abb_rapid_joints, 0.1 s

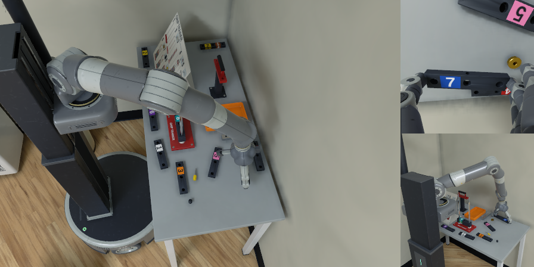R joints 48 66 32 94 -71 33 -65, 624 -242 816, 17 -4 -99, 22 97 0, 143, tips 0 -84 176, 30 100 174, 0 82 179, -30 95 176. Torso joints 873. Base. Camera 276 -771 1981, 15 53 -84, 97 -23 3
MoveAbsJ [48.1,65.6,32.0,93.7,-70.5,32.9,-64.6], vmax, fine, tool0;
g_MoveTo 142.6;
Set_thumb [0.0,-84.3,176.3];
Set_index [30.3,100.2,174.5];
Set_middle [0.0,81.7,178.6];
Set_ring [-30.3,94.9,176.4];
Set_torso [873.2];
Set_base [0.0,0.0,0.0];

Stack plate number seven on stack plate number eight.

MoveAbsJ [44.4,56.8,29.3,101.1,-68.8,32.6,-43.4], vmax, fine, tool0;
g_MoveTo 128.1;
Set_thumb [0.0,-46.8,180.3];
Set_index [30.3,100.7,174.2];
Set_middle [0.0,23.9,179.6];
Set_ring [-30.3,95.7,176.2];
